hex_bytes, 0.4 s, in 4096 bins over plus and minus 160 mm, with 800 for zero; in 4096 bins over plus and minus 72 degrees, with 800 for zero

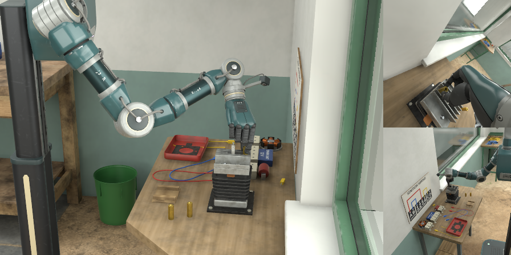R 154 648 1535, 0 100 1, 25 1 -97, 1, tips 15 36 124, 17 60 125, 7 45 63, -11 43 56, -22 42 51. Base. Camera 829, 0 36 93, 100 0 0

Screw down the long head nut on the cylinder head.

80D80E7F983A7E1457F757D772F8417F18D2841800800800800800800800800800800800800
